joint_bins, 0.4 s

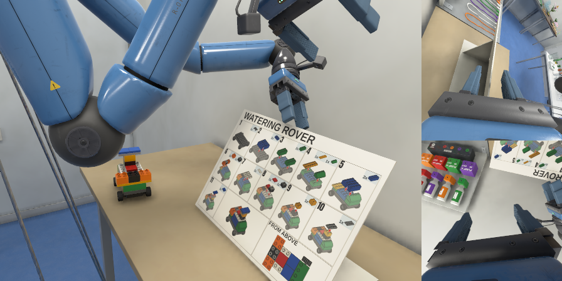R joints 4 12 141 0 -98 -32, 551 -249 456, 81 -6 -58, -25 86 -44, 94. L joints -12 42 53 51 -95 132, 615 -70 276, -19 -76 -63, -85 -20 49, 45. Torso joints 786. Base. Camera 225 -654 449, 29 90 -32, 95 -30 3

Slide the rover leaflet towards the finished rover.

127 128 128 127 128 128 255 120 129 114 128 142 123 15 128 128 128 128
